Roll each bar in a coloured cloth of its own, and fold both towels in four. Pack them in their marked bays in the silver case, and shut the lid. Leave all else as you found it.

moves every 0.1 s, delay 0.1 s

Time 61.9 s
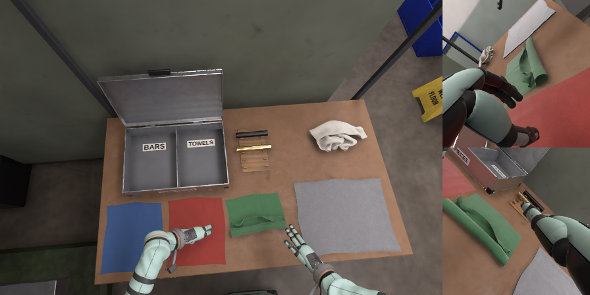C570 R563726238480598499476496597022t546588562i522618585m503626589e631636197 L486742255518598507410519460039t513487604i518435605m503434605e436712176

R470506463468517524500e500513509
R465500462463520526500e500515510
R462493462458523529500i500499500e501519511
R460485464453526531500i500502497e502521511
R460476470449529531500e502522511
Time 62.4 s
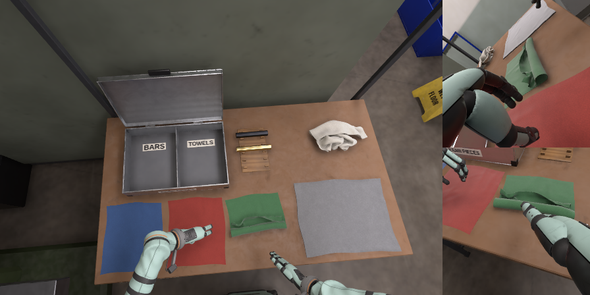C570 R543727218433562460498552585022t546588562i522618585m503626589e631644202 L486742255518598507410519460039t513487604i518435605m503434605e436712176

R462469479445532531500e502524511
R466464489441533531500m500499500e502525509
R473463501438534531500m500503496e502527509
R481465514437535530500e504531509
R490471524436536529500e507534508
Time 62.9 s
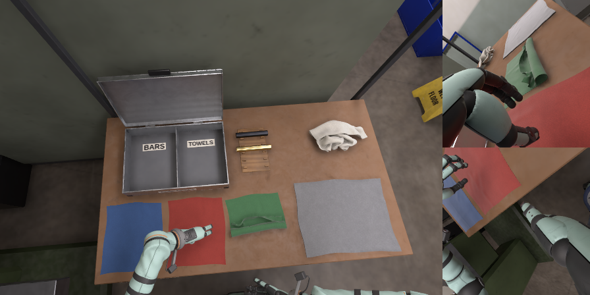C570 R523707211402478496478598498021t546588562i522618585m503624591e632655207 L486742255518598507410519460039t513487604i518435605m503434605e436712176

R500480532435536530500e506533506
R509488537435536531500m500499500e506532505
R517497538434536533500m500502497e506533503
R523506537435536535500m500503496e506533502
R527510532439536536500e505530500
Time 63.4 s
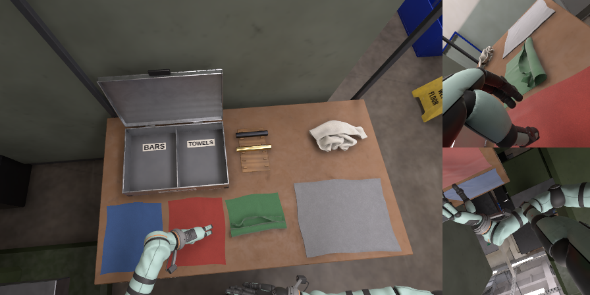C570 R525699232448489585415520451021t546588562i522618585m503625591e635671210 L486743255518598507410519460039t513487604i518435605m503434605e436713176

R531518524444536535500e505530500
R532520517451535533500e505528498
R531522510457533530500m500499500e505526497
R529522503463531526500m500503497e504523497
R526521499469528522500e503521497
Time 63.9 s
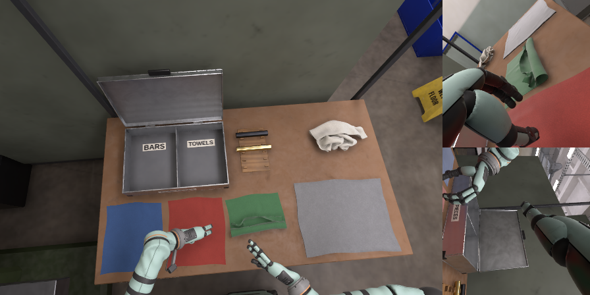C570 R542711245490564576422447534022t546588562i522618585m503626590e639686209 L486742255518598507410519460039t513487604i518435605m503434605e436712176

R523518497474525518500e503517496
R520515496479522514500m500500499
R516512495484518510500m500500499
R512509495488514507500
R509505496492509505500m500499500
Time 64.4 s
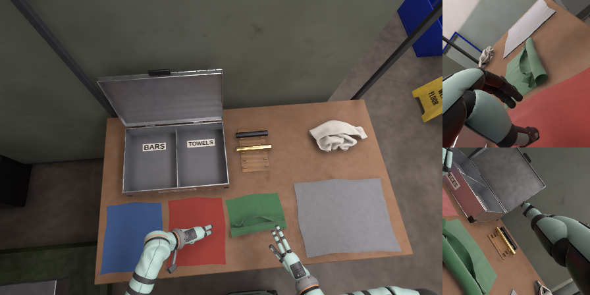C570 R553722243491589545463455581022t546588562i522618585m503627588e641695207 L486742255518598507410519460039t513487604i518435605m503434605e436712176

R505502497496505503500m500503496
hold
hold
Rt504498500m500503497
Rt509496500i500502498m500502498
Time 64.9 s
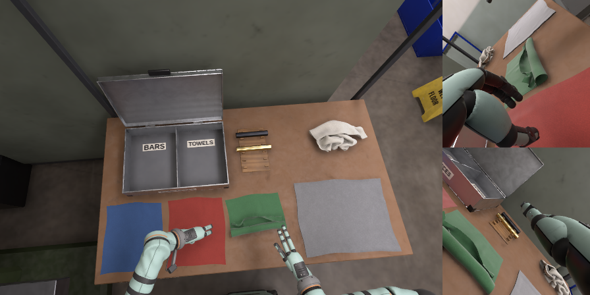C570 R556724241490593536476462589022t546588562i522618585m503626589e641696206 L486742255518598507410519460039t513487604i518435605m503434605e436712176

Rt509496500m500502498
Rt509496499m500502498
Rt509495499i500502498m500502498
Rt509495499
Rt508495499i501501498m500502498
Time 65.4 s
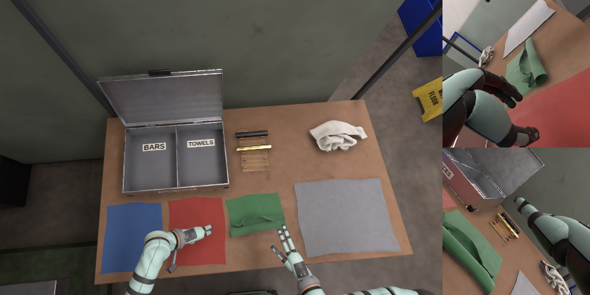C570 R556724241490593536476462589030t559582561i522620582m503629586e641696206 L486742255518598507410519460039t513487604i518435605m503434605e436712176

Rt508495499i501501498
Rt508495498m500502498
Rt507495498i500502498
Rt508494498i500502498
Rt508493498
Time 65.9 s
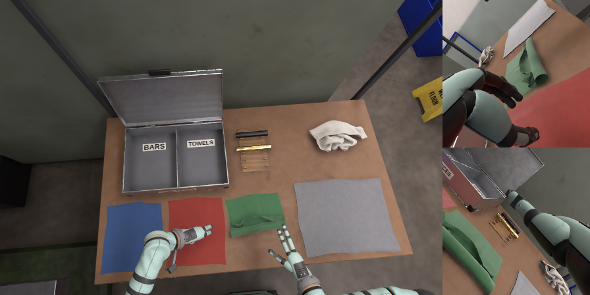C570 R556724241490593536476462589038t570575559i523620583m503631584e641696207 L486742255518598507410519460039t513487604i518435605m503434605e436712176

Rt508493498i500502498
R501499499t508493498
R500502499t508492497
R498505500500501501500t507492497i500502498
R495511500500502503500t507492497
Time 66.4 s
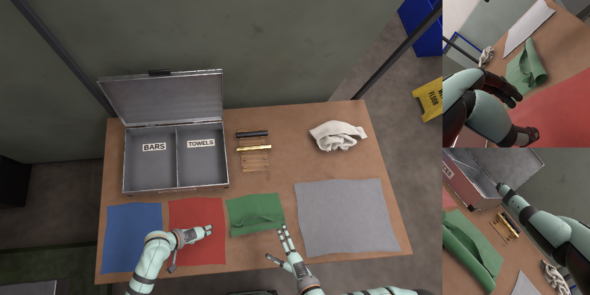C570 R556725241490593536476462589049t582564556i523621581m503631583e641697206 L486742255518598507410519460039t513487604i518435605m503434605e436712176

R492517500501502504500t507492497
R489522501501502505500t507491497
R488525502501502506500t506491496i500499501
R488527502501503507500t505492497
R488527501501503507500t505491496e490521497
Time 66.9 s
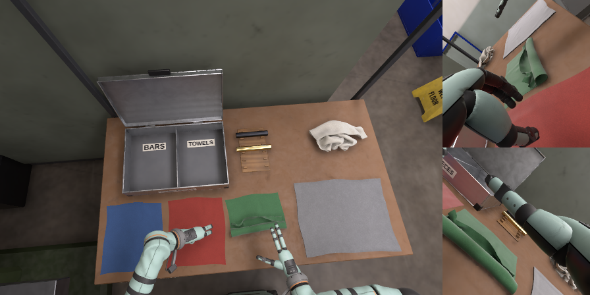C570 R550737243483591538483460590062t591552551i523622579m503631583e637707206 L486742255518598507410519460039t513487604i518435605m503434605e436712176

R488527501502503506500t505491496i500499502e489519497
R488526502502503506500t505491496e489519495
R489525501501502507500t505491495i500499501e490518494
R490524500501502506500t504490496i500501499e491517494
R492522500501502504500t503491496e490514496
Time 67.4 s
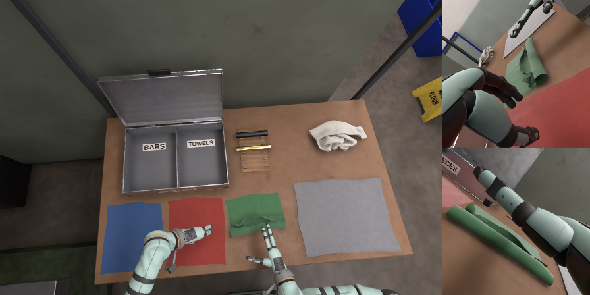C570 R543751244475588540492457590072t597541546i523621581m503631583e631718203 L486742255518598507410519460039t513487604i518435605m503434605e436712176

R494518500t503490496i500500499
R496514500t503490495i500501499
R498510499t502490495i500500499
R499506498t502490495i500499501
R500503499t501490495i500499501
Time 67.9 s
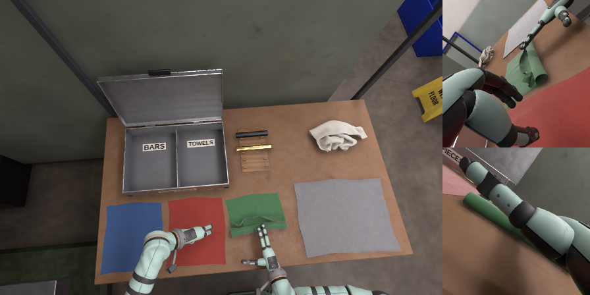C570 R540762245473587542496456590081t602526539i523622580m503631583e627724201 L486742255518598507410519460039t513487604i518435605m503434605e436712176

Rt501490495i500499501
Rt501490495
Rt501491494
Rt500492495
R501499499t500493497
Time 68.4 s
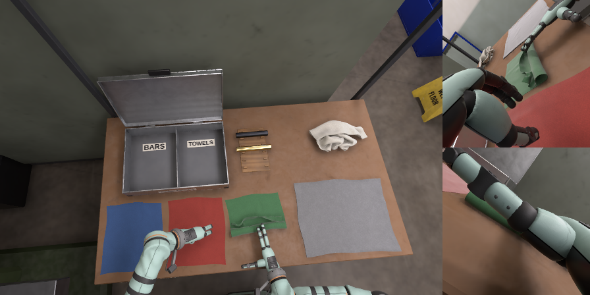C570 R539763245473587541495456590081t604512532i523620581m503631583e626724201 L486742255518598507410519460039t513487604i518435605m503434605e436712176

Rt499494498
R501500500t499495498
R501502500
R500503500t500498498
R500505501
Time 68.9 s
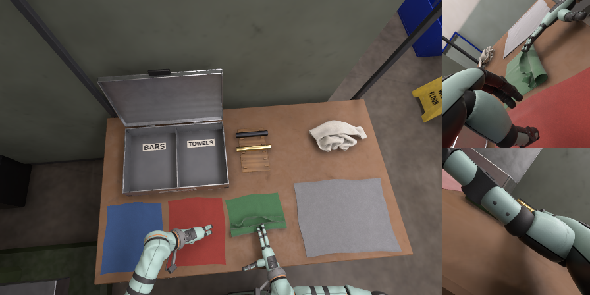C570 R540764245473587541496456590081t603505528i523620581m503631583e626725201 L486742255518598507410519460039t513487604i518435605m503434605e436712176

R500506501t500500499
R501505501t500499500
R501504500
R500502500
R500502500
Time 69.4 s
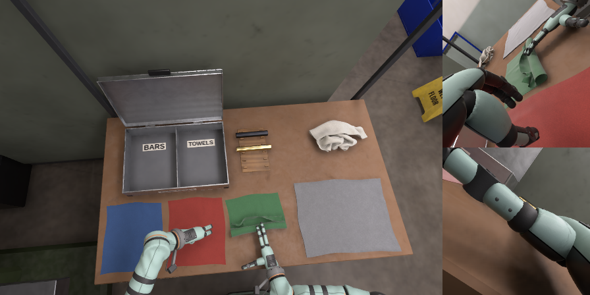C570 R539767246473587542495455589081t603504528i523622580m504632582e626726200 L486742255518598507410519460039t513487604i518435605m503434605e436712176

Re499497502
hold
hold
hold
Rm500497503
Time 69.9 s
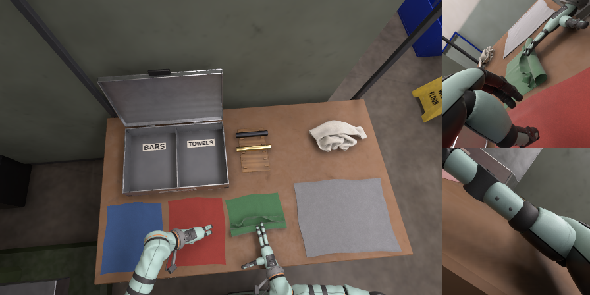C570 R539768246473587542495455589081t603504528i523622579m504633581e625725200 L486742255518598507410519460039t513487604i518435605m503434605e436712176

hold
R500500500m499496505
R500500502
R500500504m500498503
R500501506m500496505
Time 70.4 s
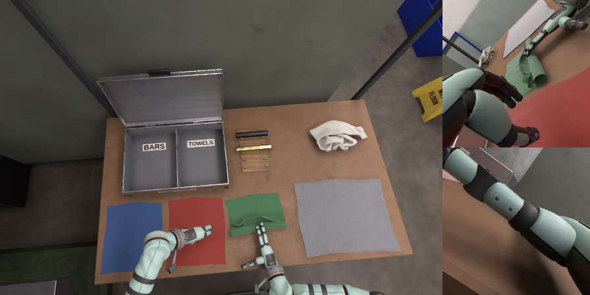C570 R539768247473587542495455589081t603504528i523622579m504632582e625725200 L486742255518598507410519460039t513487604i518435605m503434605e436712176

R499501507
R499501508m499496505
R499502508
R499502508m498496505
R500501508
